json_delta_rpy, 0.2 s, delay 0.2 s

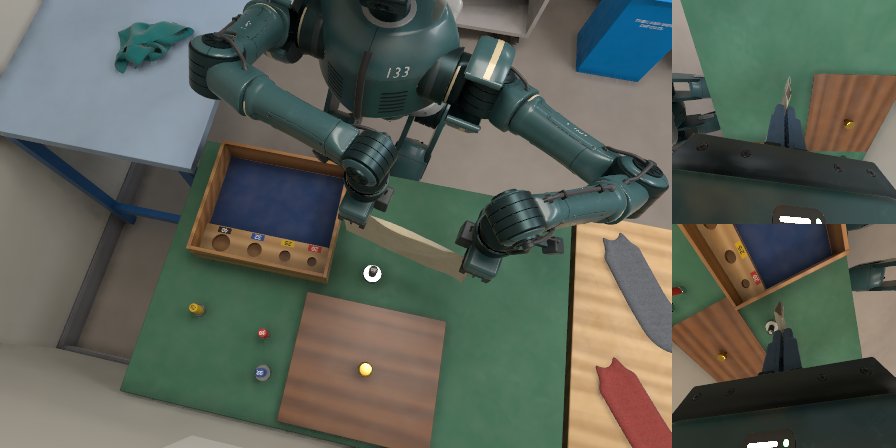R 383 103 213, 0 -1 -100, -100 -1 0, 2. L 385 314 215, 0 1 -100, 100 1 0, 2. Base. Camera 656 182 961, -29 -14 -95, -42 91 0

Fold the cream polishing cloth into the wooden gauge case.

{"right": {"grip": 0.00}, "base": {"forward": 1.7, "left": -19.3, "turn_left": -2.5}}
